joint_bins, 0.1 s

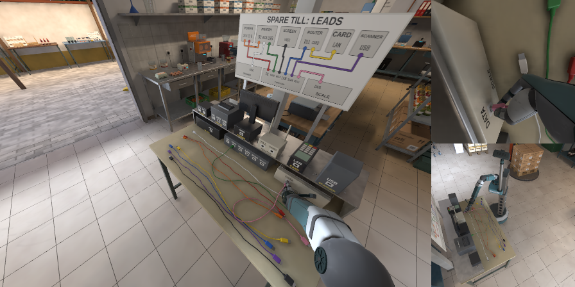R joints -68 59 81 -6 171, 355 698 45, 28 95 -13, 8 -16 -98, 0, tips 14 36 124, 16 55 126, 6 39 69. Torso joints 657. Base. Head 89 42. Camera -60 256 766, 2 74 -67, 100 -2 0

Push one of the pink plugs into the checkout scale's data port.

128 129 126 129 128 0 128 128 128 128 128 128 128 128 128 128 128 128 128 128 128
